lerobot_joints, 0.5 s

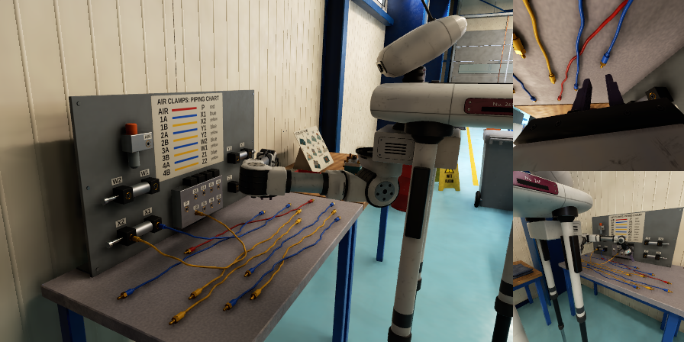R joints -37 94 91 112 -87 -59 -13, 728 -244 960, 23 -44 -87, 89 45 1, 26. Torso joints 661. Base. Camera 63 1070 1443, 46 -85 -24, -88 -48 1
{"j1.pos": -37.5, "j2.pos": 94.1, "j3.pos": 90.9, "j4.pos": 111.9, "j5.pos": -86.8, "j6.pos": -58.6, "j7.pos": -12.9, "grip.pos": 24, "t1.pos": 661.2, "forward.pos": 0.0, "left.pos": 0.0, "turn_left.pos": 0.0}

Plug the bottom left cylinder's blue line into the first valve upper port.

{"j1.pos": -18.9, "j2.pos": 90.1, "j3.pos": 92.2, "j4.pos": 100.2, "j5.pos": -89.3, "j6.pos": -58.4, "j7.pos": -0.1, "grip.pos": 24, "t1.pos": 664.7, "forward.pos": 0.1, "left.pos": 0.0, "turn_left.pos": 0.0}
